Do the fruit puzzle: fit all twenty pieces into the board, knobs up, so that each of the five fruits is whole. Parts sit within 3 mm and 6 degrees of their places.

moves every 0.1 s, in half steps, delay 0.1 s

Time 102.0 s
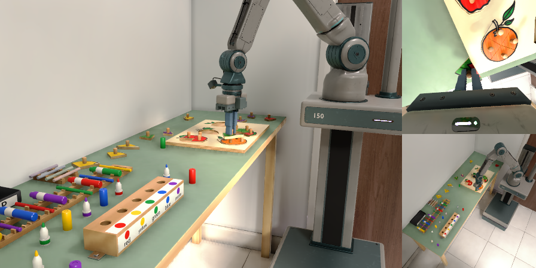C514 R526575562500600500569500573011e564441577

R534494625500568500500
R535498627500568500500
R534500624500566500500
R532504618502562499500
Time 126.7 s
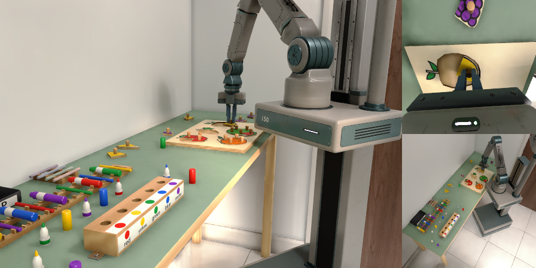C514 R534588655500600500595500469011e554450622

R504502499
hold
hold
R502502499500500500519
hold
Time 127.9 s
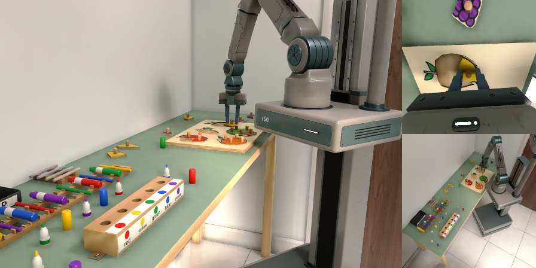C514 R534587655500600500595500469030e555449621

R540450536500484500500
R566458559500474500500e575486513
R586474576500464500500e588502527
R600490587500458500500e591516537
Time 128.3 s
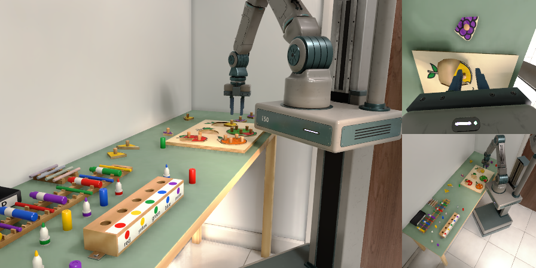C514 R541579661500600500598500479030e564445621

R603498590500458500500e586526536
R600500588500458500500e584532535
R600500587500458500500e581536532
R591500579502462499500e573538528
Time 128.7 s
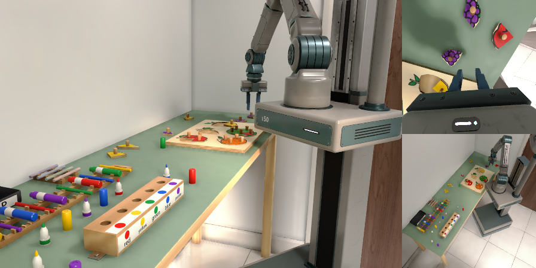C514 R562578679500600500600500508030e582450629

R580506570502466499500
R561514555502474499500
R543524539500482500500
R524526522
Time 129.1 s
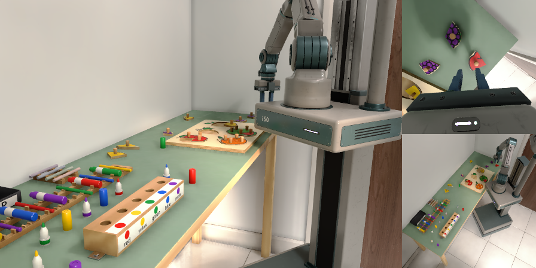C514 R579579695500600500594500534030e596459635

R509522510
R501512502
hold
hold
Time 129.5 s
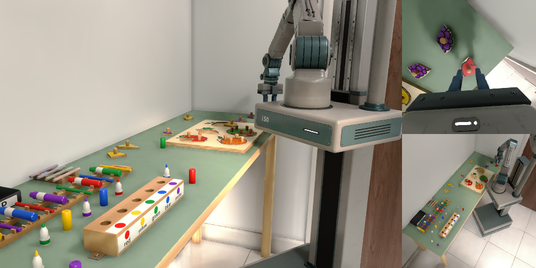C514 R581583697499600500593501536030e597462637

hold
R501508496
R500516494
R501524496
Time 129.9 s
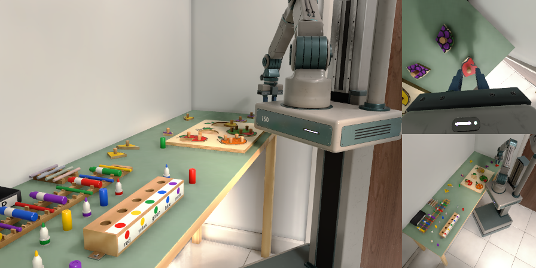C514 R581585696500600500594500535030e597463637

R499526498
R502524499
R500518500
hold
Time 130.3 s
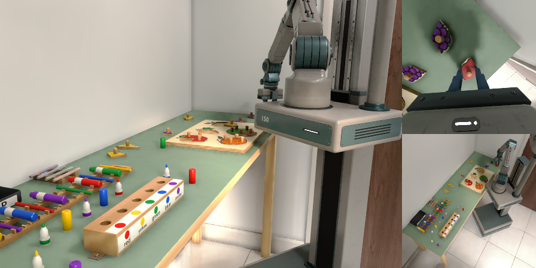C514 R581590696500600500594500535030e596465639

R500502500
hold
R500500500500500500470
R500500500
hold
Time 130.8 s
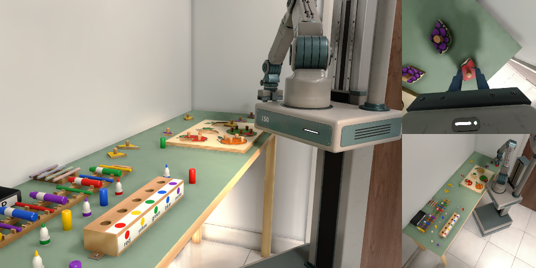C514 R581590696500600500594500535028e596466639

hold
hold
hold
R500486500
R497472497
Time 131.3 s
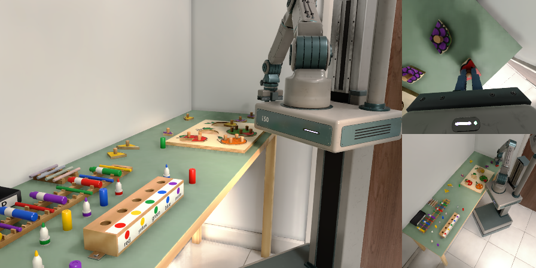C514 R581590696500600500594500535011e596466639

R487450485500498500500
R471436467499494498500
R446436441499490498500e478432456
R426450416500486500500
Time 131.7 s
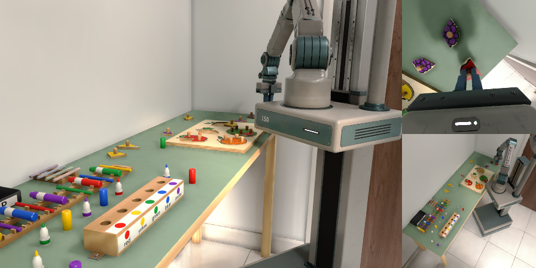C514 R576578690500600500592500539011e594455632

R414472403500484500500
R409486400498484501500
R408496398498484501500
R410498398498484501500
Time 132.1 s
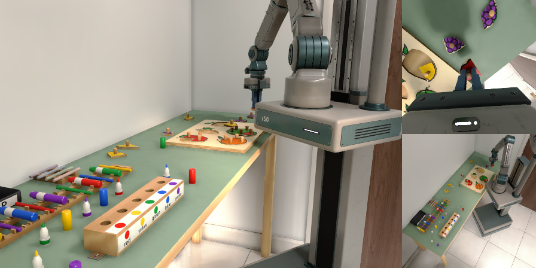C514 R558574670500600500587500549011e583444624

R409500396500482500500e444474467
R408500398500482500500
R409500400500482500500
R410500398498484501500
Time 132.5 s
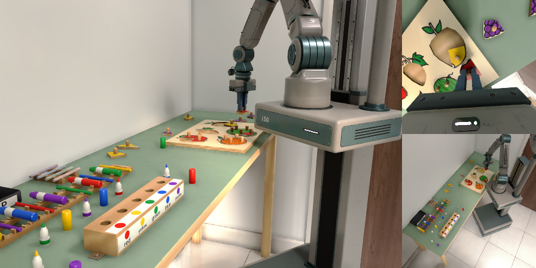C514 R542574651500600500581499558011e574440618

R409500396498484501500
R410500398498484501500
R408500398500482500500
R408500398500482500500e433496460
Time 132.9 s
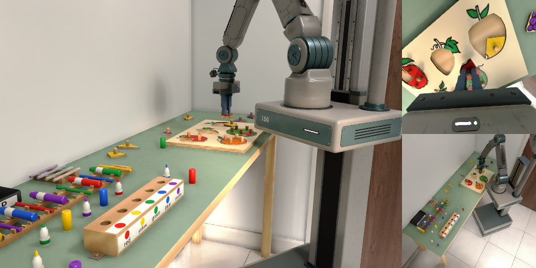C514 R524574630500600500574500567011e560437610

R408500398500484500500
R411500400498484501500
R410500398498484501500
R411502400499484502500
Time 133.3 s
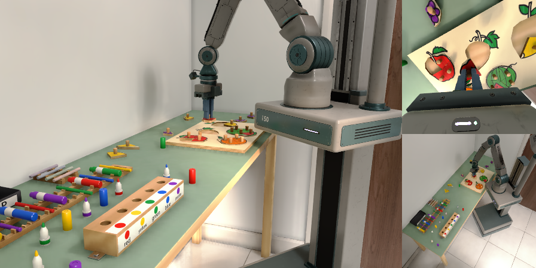C514 R503574607501600500565500576011e543437598

R419510408501484502500
R429522419500486500500
R449536442500490500500e444532482
R468544464
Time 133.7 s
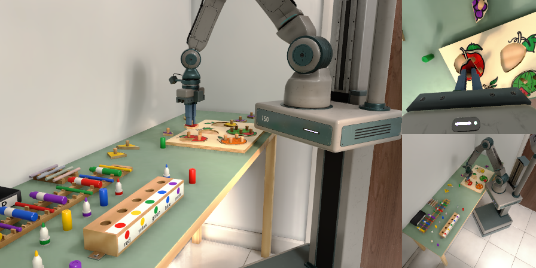C514 R490577591500600500557500582011e533440591

R487540485
R494528495
hold
R500504500
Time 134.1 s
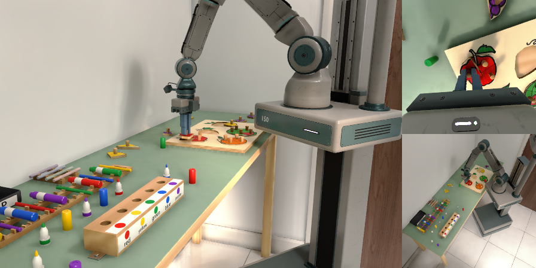C514 R487584588500600500556500583011e525446590

hold
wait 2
R502504499
R504508499500498500500
R501510498
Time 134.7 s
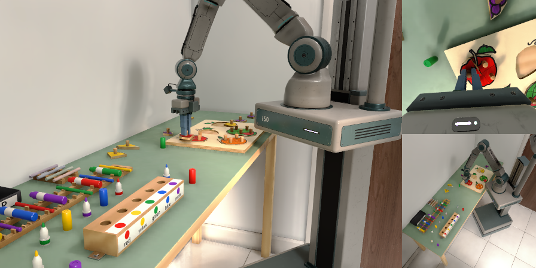C514 R487585588500600500556500583011e524446590

R500508500
R502506501
R505504503
R504506501
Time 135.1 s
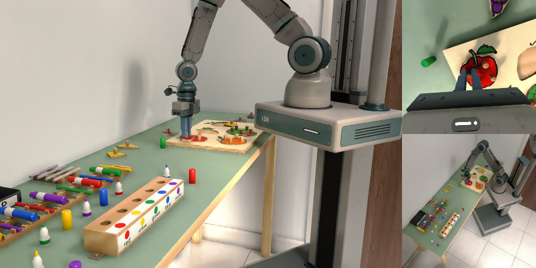C514 R488586588500600500556500583011e523447590

R500508500
R500510500
R498506501
R500504500
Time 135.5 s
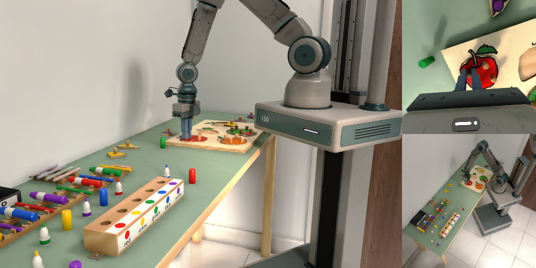C514 R488588589500600500556500583011e522448590

hold
hold
R500500500500500500519
hold
hold
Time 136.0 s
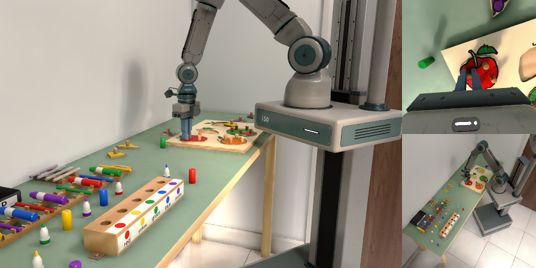C514 R488588589500600500556500583012e522448590

hold
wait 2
R499488498
R493474498
R472456492500498500500
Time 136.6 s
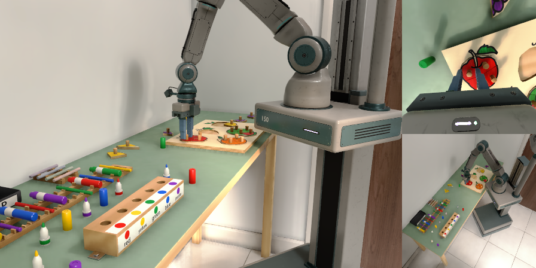C514 R487586588500600500556500583030e523447590

R442450482500494500500
R408458472500490500500
R384476464500488500500
R371492460500488500500e448550493
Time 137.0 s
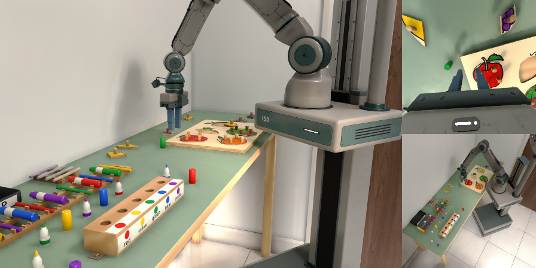C514 R474578584500600500552500586030e524446588

R368498459500488500500
R376502463500488500500
R389504465500488500500
R413514475501492502500
